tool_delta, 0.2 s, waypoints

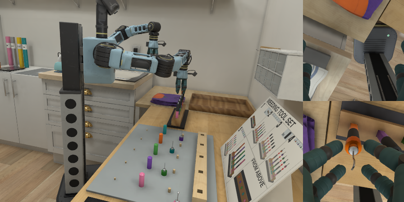R 202 323 1300, 0 100 0, 1 0 -100, 24, tips 18 -20 131, 19 20 131, -19 18 130, -19 -18 130. L 15 168 1511, 0 100 0, 21 0 -98, 112, tips 19 66 131, 19 -66 131, -19 -66 131, -19 66 131. Base. Camera 466, 2 29 96, 100 -6 0

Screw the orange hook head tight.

R502509500500500445501t500501500i500500500m500502500r500498501 L500500500 B500500500
